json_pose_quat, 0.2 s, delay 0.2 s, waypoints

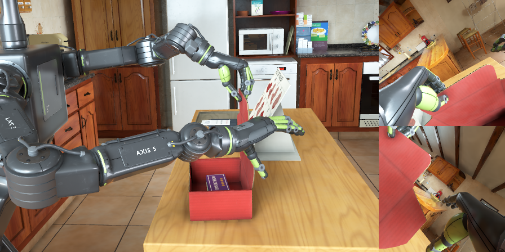R 668 -243 204, 68 24 -69, 60 34 72, 96, tips 15 -12 123, 21 106 124, 4 106 125, -13 107 122, -28 104 102. L 618 -18 288, 28 -7 -96, -96 1 -29, 0, tips 15 -38 124, 21 -51 124, 4 -51 125, -13 -52 122, -28 -54 109. Base. Camera 478 -1135 518, 0 96 -27, 100 -1 -4
{"right": {"position": [0.668, -0.243, 0.204], "rotation": [0.247, 0.484, 0.782, 0.306], "gripper": 0.096, "thumb": [0.015, -0.012, 0.123], "index": [0.021, 0.106, 0.124], "middle": [0.004, 0.106, 0.125], "ring": [-0.013, 0.107, 0.122], "little": [-0.028, 0.104, 0.102]}, "left": {"position": [0.618, -0.018, 0.288], "rotation": [0.079, -0.691, 0.708, -0.125], "gripper": 0.000, "thumb": [0.015, -0.038, 0.124], "index": [0.021, -0.051, 0.124], "middle": [0.004, -0.051, 0.125], "ring": [-0.013, -0.052, 0.122], "little": [-0.028, -0.054, 0.109]}, "base": [0.000, 0.000, 0.000]}

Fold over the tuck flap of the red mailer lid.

{"right": {"position": [0.667, -0.243, 0.205], "gripper": 0.095, "ring": [-0.013, 0.106, 0.122], "little": [-0.028, 0.104, 0.103]}, "left": {"position": [0.605, -0.018, 0.283], "rotation": [0.147, -0.678, 0.694, -0.193], "thumb": [0.017, -0.057, 0.116], "index": [0.020, -0.044, 0.121], "middle": [0.005, -0.047, 0.123], "ring": [-0.013, -0.048, 0.120], "little": [-0.027, -0.052, 0.109]}}
